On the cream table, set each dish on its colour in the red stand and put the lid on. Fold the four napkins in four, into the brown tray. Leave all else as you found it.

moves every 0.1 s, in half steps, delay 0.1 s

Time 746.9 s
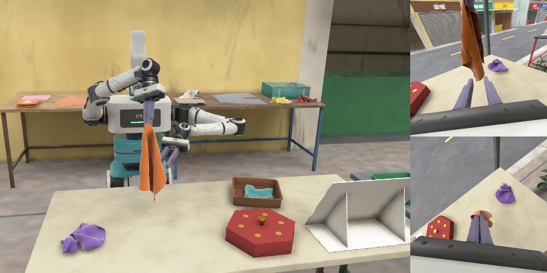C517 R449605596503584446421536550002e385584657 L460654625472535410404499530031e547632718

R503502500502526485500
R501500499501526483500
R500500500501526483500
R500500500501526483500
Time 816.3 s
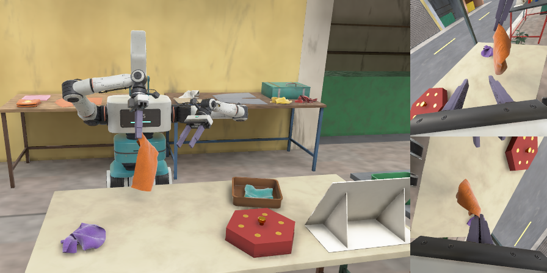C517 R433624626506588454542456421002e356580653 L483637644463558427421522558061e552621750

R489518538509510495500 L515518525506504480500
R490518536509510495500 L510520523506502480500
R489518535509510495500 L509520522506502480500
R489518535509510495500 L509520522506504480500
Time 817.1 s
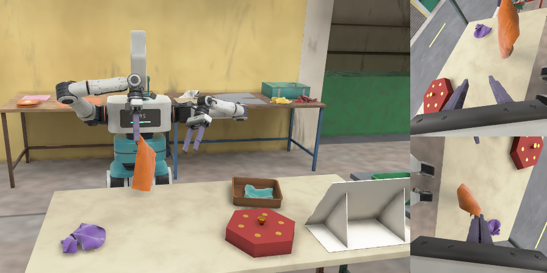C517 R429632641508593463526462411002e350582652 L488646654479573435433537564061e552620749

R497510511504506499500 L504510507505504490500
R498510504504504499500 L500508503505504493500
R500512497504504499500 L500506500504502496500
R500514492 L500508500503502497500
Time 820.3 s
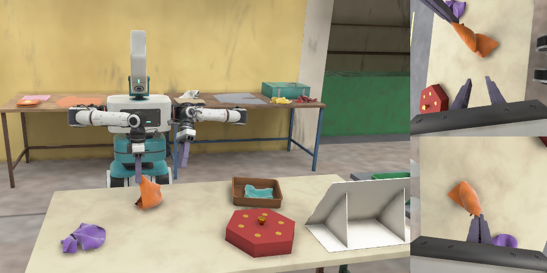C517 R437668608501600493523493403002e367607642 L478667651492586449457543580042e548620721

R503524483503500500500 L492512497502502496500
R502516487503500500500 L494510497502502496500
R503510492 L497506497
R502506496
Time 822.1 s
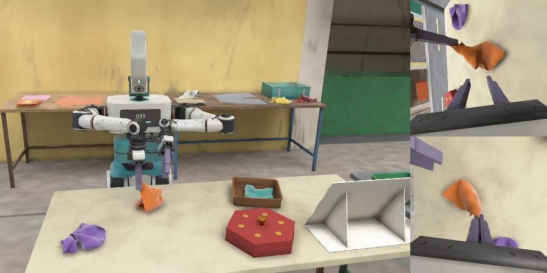C517 R437672605501600495523495403002e369610642 L458674641512566426472574561054e525623687

L444512475471500481503
L443510477471500481500
L444510478472500482500
L446510480475500482500e398502461
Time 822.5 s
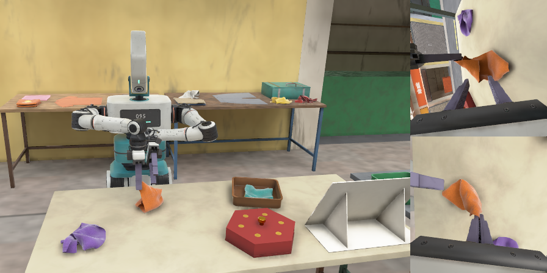C517 R437672605501600495523495403002e369610642 L446676636520546413483589543057e503629674

L450510481477500484503e384462466
L464506487482500489500e402450479
Re501496501 L479504492490500493500e437464488
L490502495497500497500e470484497
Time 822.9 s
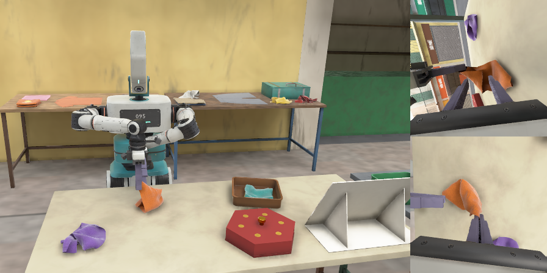C517 R437673605501600495523495403002e369610642 L438678633524531408492595530060e483622669

L496500498500500500500e492494500
L500502500e500496500
Le503498500
hold
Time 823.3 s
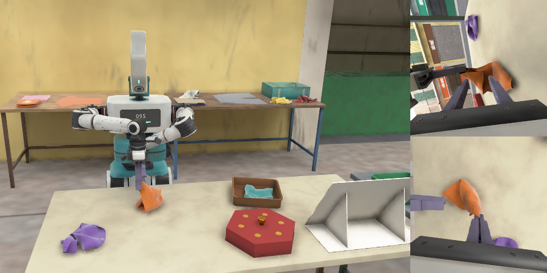C517 R437672605501600495523495403002e369609642 L438677632524531408492595530060e482620669

hold
hold
R500494500501504499500 L501496501498498504500
R500488500501510499500 L503490500495498510497e506492500
R501480499500516497500 L504482499492496515500e506482500
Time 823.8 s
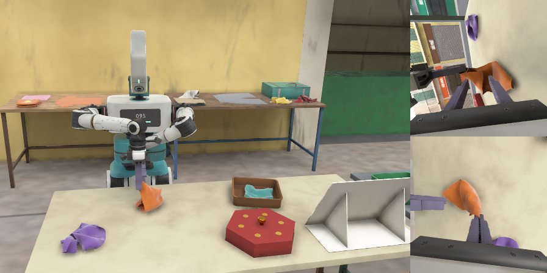C517 R437672605502600495521495402002e369608642 L438677633524531408490595529060e482620669

R504472499499522496500 L507476499491494522500e507476502
R503466497497526494500 L508472500488494528500e506472503
R501464499497528494500 L510470499486492529496e503468503
R501464499497530494500 L509468497486492529500e506470503
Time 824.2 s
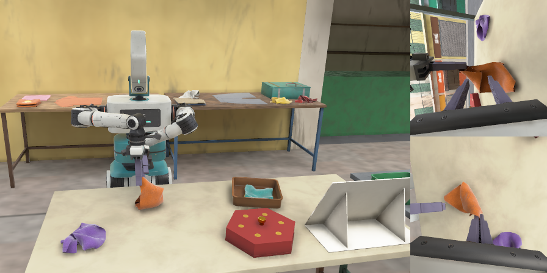C517 R438665604504600494503493400002e368605643 L439672632523527406472594520053e483614669

R503464497497530494500 L509468497488492531500e503470506
R503466497497528494500 L510470499488492531500e503468506
R503464497497528494500 L510470499488494528496e501472507
R503466497499530493500 L509472497488494528500e505478506
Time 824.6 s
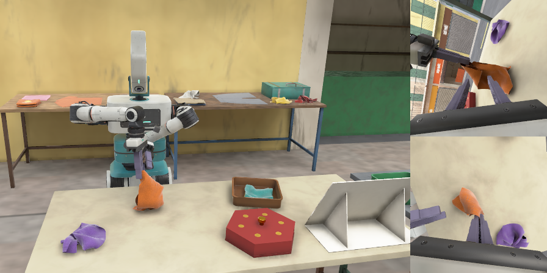C517 R438657604507599490481492402002e367601644 L441665632522523405450586509049e484608670

R504470496499530493500 L509476495489494526500e513486505
R505476493499532493500 L509478492491494525500e520496504
R505478493500532492500 L509480489491496525500e525502504
R505478493500532489500 L508482488491496525500e523504504
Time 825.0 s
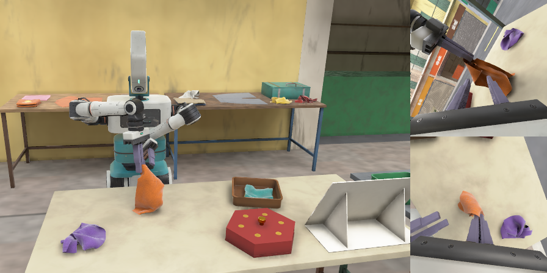C517 R439651603510599488458493410002e367598644 L443659631522520405433574500049e488606671

R505478493499532490500 L508484488491496525497
R505478493499530490500 L509484489491496522500
R506478492499530490500 L509482489491496522496
R505478493500532489500 L509482489491496525500
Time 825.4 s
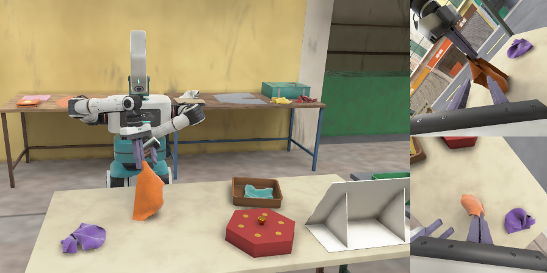C517 R440646601514598484437497422002e365596645 L445656628522517404421561493045e493607672

R505478493500532489500 L509482489491498525500
R505478493499532490500 L509482489492498524500
R503478492499532490500 L507484490492496524500e515502505
R503478492499532490500 L507484490489496524497
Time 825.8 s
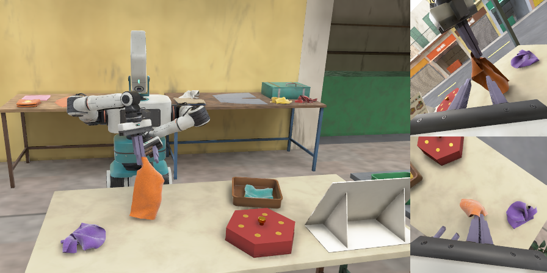C517 R441641600518596480420502440002e364594646 L447652626521515403411544488045e498609673

R503478492500532492500 L508482488489496524500
R505478493500530492500 L510482488492496524500
R505478493499530490500 L509482489492496524500
R503478492499532490500 L509482489492496524500
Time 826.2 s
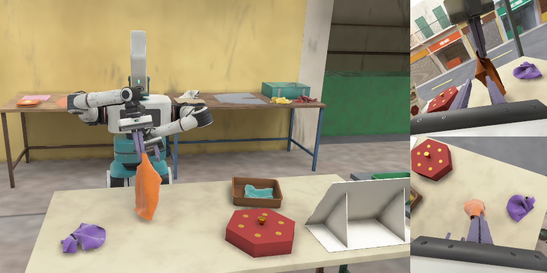C517 R442637598519595476408509461002e364591647 L449648623522512403405526482042e503611675

R503478492500532489500 L509482489491496525500e515506505
R503480492499530490500 L509484489491496522497e513504505
R502480493500526492500 L507486490491498519500e513506505
R503486494500520494500 L505488493495498515497
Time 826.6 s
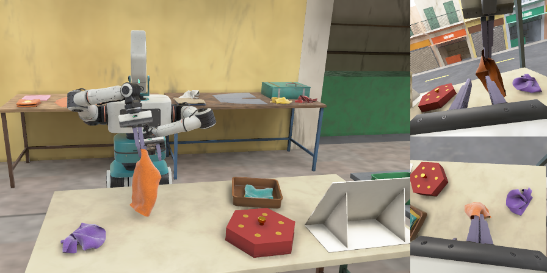C517 R443632596520593471403516483002e364589648 L451644621523510403403507478040e506612676

R503490497499514496500 L504492496497498511500
hold
hold
hold
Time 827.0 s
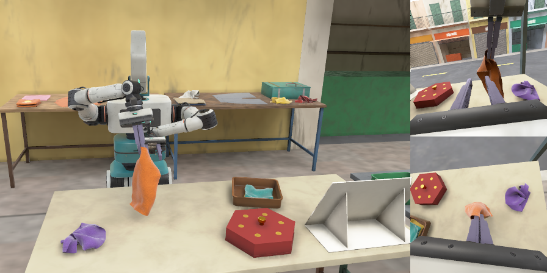C517 R443630596520593469402519492002e364588648 L452643620523509403403500477039e507613676

R500500500
hold
hold
hold
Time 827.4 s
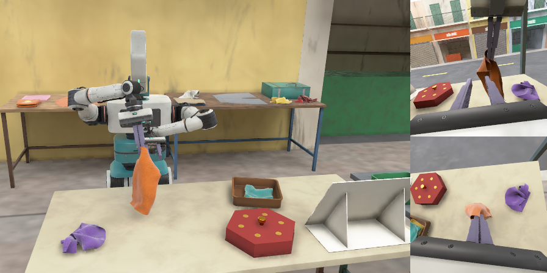C517 R443630596520593469402519492002e364588648 L452643620523509403403500477039e507613676

hold
hold
hold
hold
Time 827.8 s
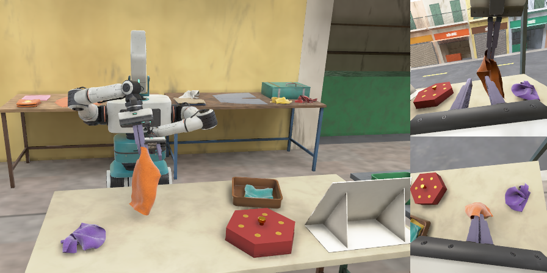C517 R443630596520593469402519491002e364588648 L452643620523509403403500477039e507613676

hold
hold
hold
hold
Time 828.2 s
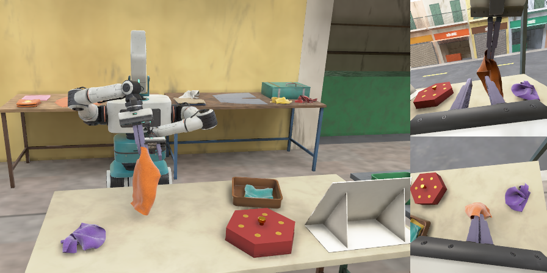C517 R443630596520593469402519491002e364588648 L452643620523509403403500477039e507613676

hold
hold
hold
hold
R500500500500504500500 L497500500
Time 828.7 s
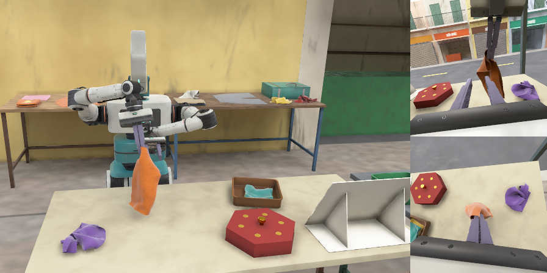C517 R443630596520593469402519491002e364588648 L452643620523509403403500477039e507613676

R500500500500508500500 L496500498500498500500
R500500503500514500500 L494498500500496500500
R501500504500520500500 L492498500500494500500
R501498504500522500500 L489498500500494500500e469486490
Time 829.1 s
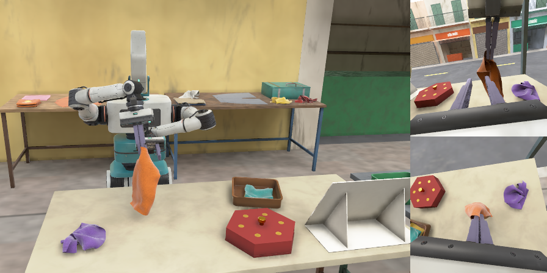C517 R443630596517593467402519501002e366587649 L450643620525509404403500474039e504613675

R501498504500524500500 L487496498500494500497e465470492
R500500506500524500500 L487494498500494500500e458454496
R500500506500524500500 L489496500500494500500e455450498
R501500504500524500500 L489498500500494500500e456456500
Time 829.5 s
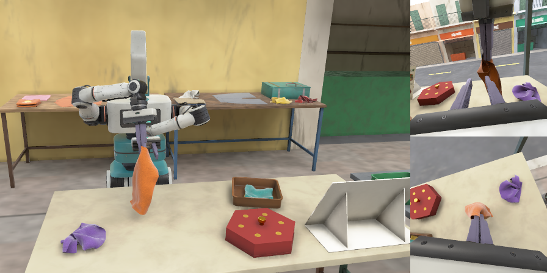C517 R443630597511593465404519519002e369586650 L447642620530508405405500470036e495605673

R501500504500524500500 L487498498500494500500e460470499
R500500506500524500500 L487496498500494500500e462476500
R500498506500524500500 L489496500500492500500e465478500
R503500506500524500500 L489496500500494500500e466482502
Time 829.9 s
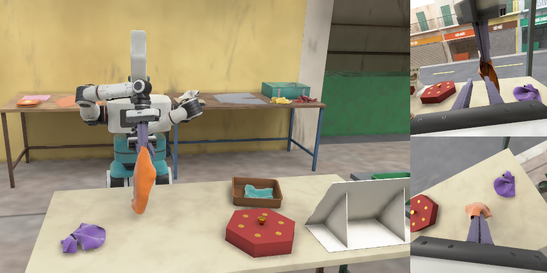C517 R443630598504593463409519537002e373585652 L445641619535508407406500465036e486599673

R503500506500524500500 L489498500500494500497e469482502
R501500507499524501500 L487498498501494501500e470484503
R500500506500524500500 L486496499501494501500e470486503
R500500506500524500500 L487496501500494500496e470488503
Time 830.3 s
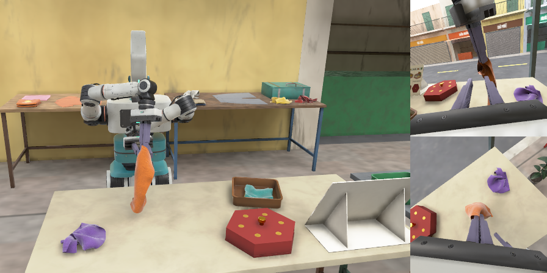C517 R444630600497593463417519553002e378584654 L442640619539509408408500461033e479595674

R501500507500522500500 L487496498500494500500e470490503
R501500507500524500500 L487498498500494500500e473492503
R501498507500524500500 L489496500500494500500e473492503
R500500506499522501500 L489496500500494500500e476494503
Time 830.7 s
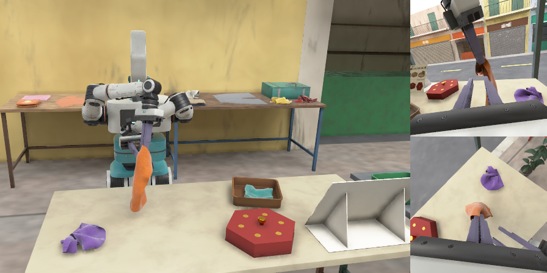C517 R444630601491593464428519567002e383584656 L439640619544508410410500456032e473593674

R503500506500520500500 L489496500500494500497e477496502
R501500504500516500500 L492500500501496499497e483496502
R500500503500510500500 L496500498
L499500499500500500500
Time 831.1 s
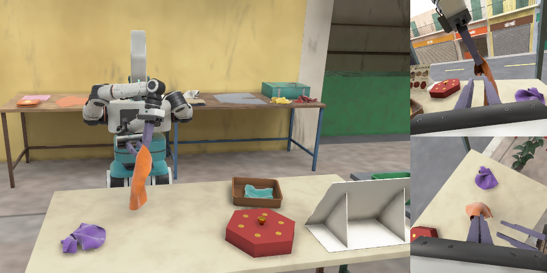C517 R444630602486593465437519575002e387584657 L438639619547509412412501453029e469592675

hold
hold
hold
hold
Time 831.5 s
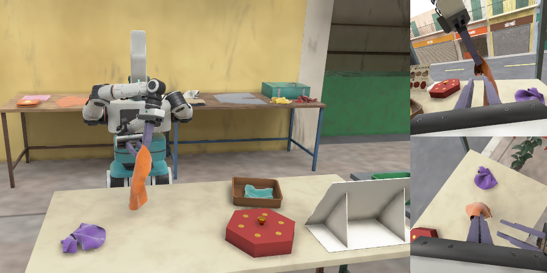C517 R444630602486593466437519575002e387584657 L438639619546509412412500453029e469593675

hold
hold
hold
hold
